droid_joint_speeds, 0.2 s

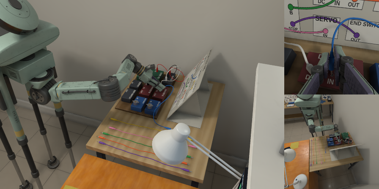R joints -13 102 -98 105 -132 87 100, 617 517 80, 74 28 -61, 37 -93 2, 9. Torso joints 582. Base. Camera 1243 -664 1059, -43 66 -61, 84 54 0

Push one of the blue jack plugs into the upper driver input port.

[0.00, 0.02, 0.02, 0.06, 0.02, 0.05, 0.03, 1.00, 0.000, 0.000, 0.000, 0.00]
